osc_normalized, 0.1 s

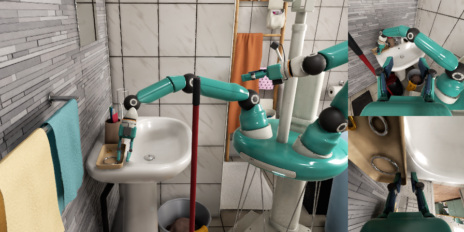R 703 -395 28, 42 23 -88, -73 66 -18, 24. L 337 -59 370, 17 -94 -30, -99 -17 -2, 63. Camera 1302 481 604, -67 -65 -35, -70 72 1

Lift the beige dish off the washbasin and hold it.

[0.000, 0.000, 0.000, 0.000, 0.000, 0.000, 0.50, 0.000, 0.000, 0.000, 0.000, 0.000, 0.000, -0.32]
